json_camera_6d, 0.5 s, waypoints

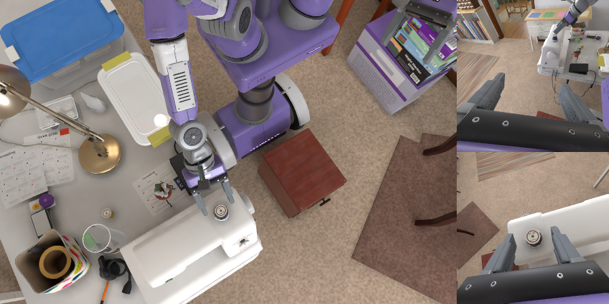R -29 130 897, 27 79 55, -91 40 -13, 62. L 408 -238 815, -49 84 25, -68 -54 50, 94. Camera 1272, 0 -30 -95
{"right": {"position": [-0.029, 0.130, 0.897], "rotation": [0.326, 0.463, -0.824, -0.906, 0.402, -0.132], "gripper": 0.062}, "left": {"position": [0.408, -0.238, 0.815], "rotation": [-0.551, -0.074, -0.831, -0.678, -0.541, 0.498], "gripper": 0.094}}

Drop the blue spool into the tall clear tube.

{"right": {"position": [-0.019, 0.158, 0.938], "rotation": [0.325, 0.463, -0.824, -0.906, 0.402, -0.132], "gripper": 0.062}, "left": {"position": [0.408, -0.238, 0.815], "rotation": [-0.551, -0.074, -0.831, -0.678, -0.541, 0.498], "gripper": 0.094}}
